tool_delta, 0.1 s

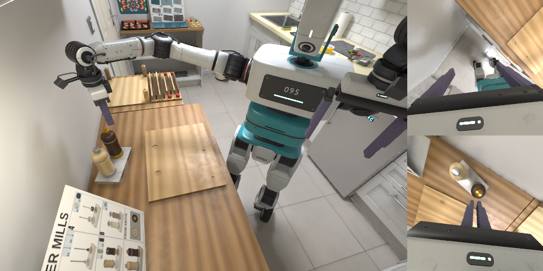R -350 495 555, 0 100 1, -57 0 82, 10. L 354 337 321, 0 100 0, -90 0 44, 128. Base. Camera 719, 3 71 70, 100 -4 0

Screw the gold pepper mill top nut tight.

R455485488500500500540 L499500500500500500500 B500500500
